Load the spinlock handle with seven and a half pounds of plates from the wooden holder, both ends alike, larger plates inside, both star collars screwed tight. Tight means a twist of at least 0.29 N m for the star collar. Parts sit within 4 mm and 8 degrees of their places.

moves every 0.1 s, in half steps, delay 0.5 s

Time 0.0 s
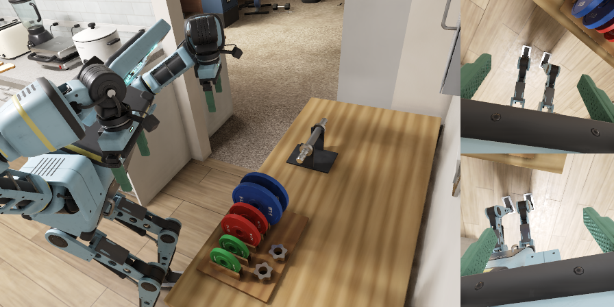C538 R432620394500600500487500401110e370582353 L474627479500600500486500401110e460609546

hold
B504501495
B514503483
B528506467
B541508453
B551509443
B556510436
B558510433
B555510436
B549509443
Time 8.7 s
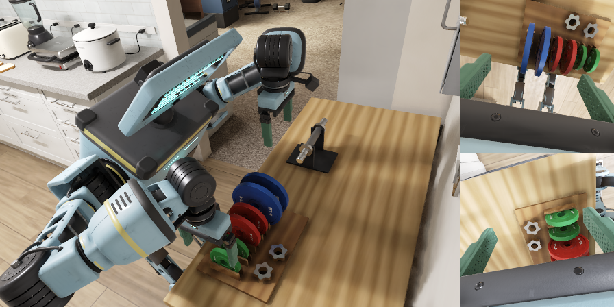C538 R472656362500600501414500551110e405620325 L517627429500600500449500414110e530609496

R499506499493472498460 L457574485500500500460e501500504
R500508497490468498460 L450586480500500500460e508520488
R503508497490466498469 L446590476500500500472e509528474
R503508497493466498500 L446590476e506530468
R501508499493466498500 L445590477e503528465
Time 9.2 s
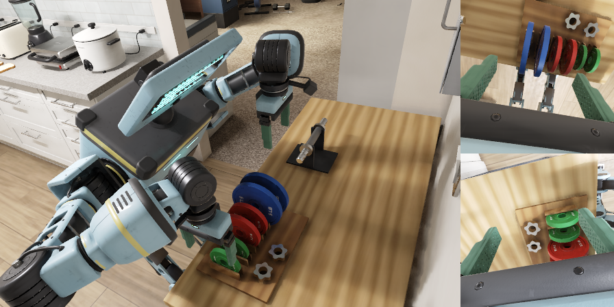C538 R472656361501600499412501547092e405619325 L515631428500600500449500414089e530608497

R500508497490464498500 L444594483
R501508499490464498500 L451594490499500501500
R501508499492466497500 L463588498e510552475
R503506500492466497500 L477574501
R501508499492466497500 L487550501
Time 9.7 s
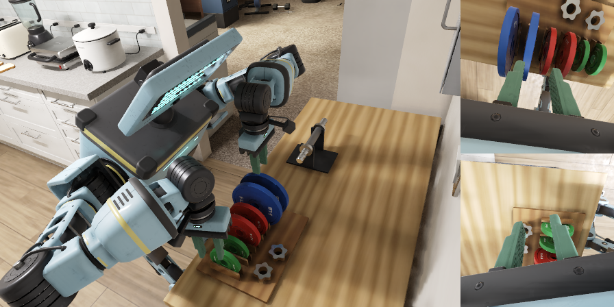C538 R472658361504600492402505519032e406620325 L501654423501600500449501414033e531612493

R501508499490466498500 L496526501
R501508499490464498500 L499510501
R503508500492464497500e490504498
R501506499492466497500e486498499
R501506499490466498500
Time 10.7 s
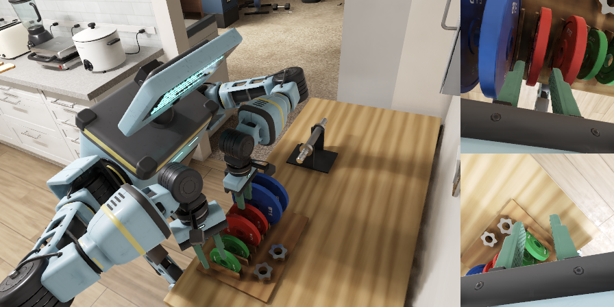C538 R473662360519596481413508452032e402624324 L489682421500600500449500414033e533625484

R501506499493470498500
R501504499494478500500
R500504500496486498500
R501502501499494499500
R500500500500498500500
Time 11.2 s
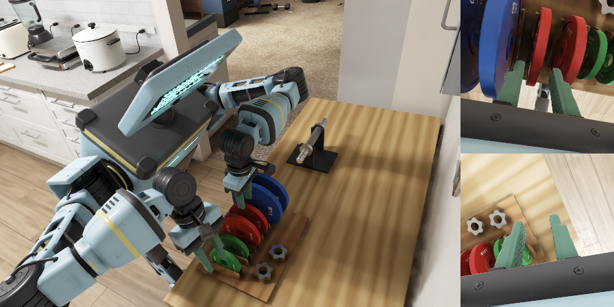C538 R474664360527594480434503425032e400626323 L489682421500600500449500414033e533625484

R500500500
hold
L500502500
L503506500
L504514502
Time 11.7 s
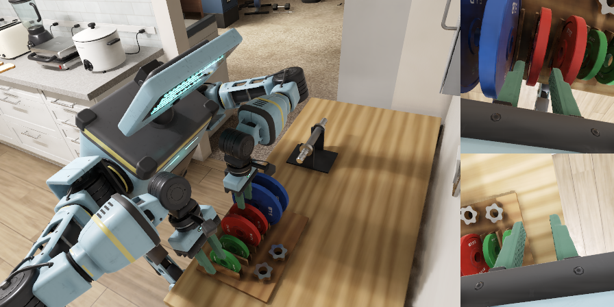C538 R474665360532593481449500414032e397628322 L489682421500600500449500414033e533625484

L504524502
L501532501
L500536500
L500534500
L500526500
L499516501
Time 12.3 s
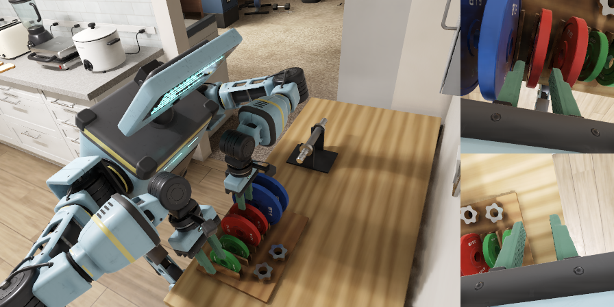C538 R474665360532593481449500414032e397628322 L490684421500600500449500414033e534626485

hold
L500502500
L500500500500500500468
hold
hold
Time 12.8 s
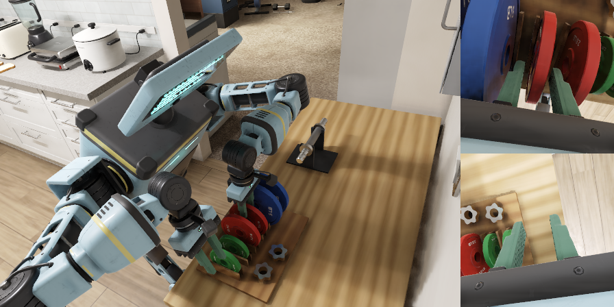C538 R474665360532593481449500414032e397628322 L490692421500600500449500414033e535631484

hold
L501498501
L501488501
L501472501
L501448499e494468502
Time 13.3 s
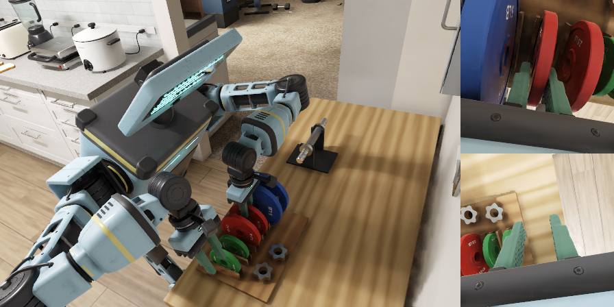C538 R474665360532593481449500414032e397628322 L490693421500600500449500414015e535632484

L501434499e491458502
L500434500e493464504
L500452500e496476504
L500476500e498488504
Le499494501
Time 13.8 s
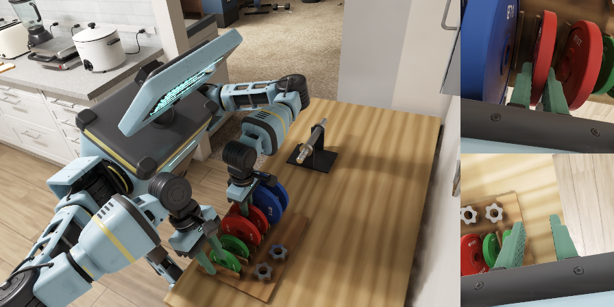C538 R474665360532593481449500414032e397628322 L490691421499600500449500414015e535631484

hold
L499492499
L499490499
L500480500
L501464499
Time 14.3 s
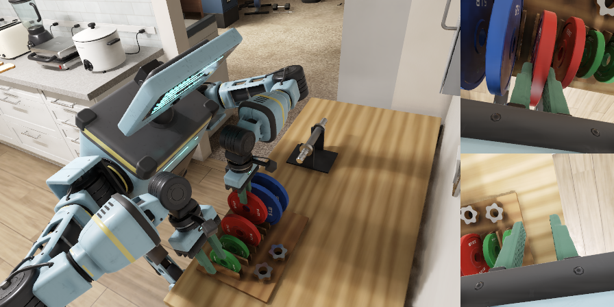C538 R474665360532593481449500414032e397628322 L490679421500600500449500414015e533624485

L506438492
R500500503 L511416488
R501504513503500503500 L518404490e485452508
R505508527504500507500 L526402499
R510514550506500513500 L536406516499498499500
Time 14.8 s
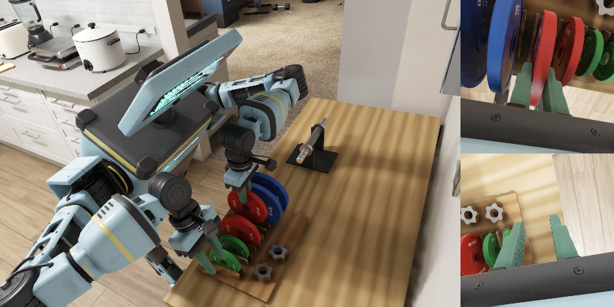C538 R474665360532593481449500414032e397628322 L490677421500600500449500414015e533624485

R514522570509500516500e571480517 L542416538
R518526583512500519500 L543440563
R519528590512500519500 L541466582e516498585
R520530592512500519500 L533492591e516508593
R520528592512500519500 L526508595e514520597
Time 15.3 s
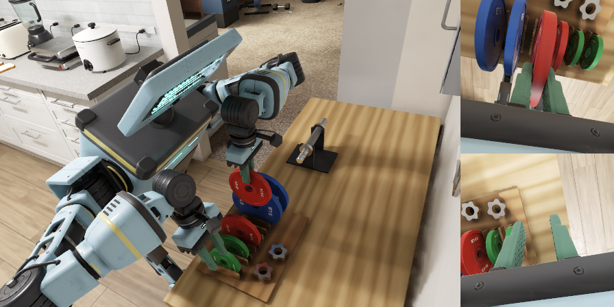C538 R475667364528594483449500414032e401627323 L495655419500600500449500414015e530614487

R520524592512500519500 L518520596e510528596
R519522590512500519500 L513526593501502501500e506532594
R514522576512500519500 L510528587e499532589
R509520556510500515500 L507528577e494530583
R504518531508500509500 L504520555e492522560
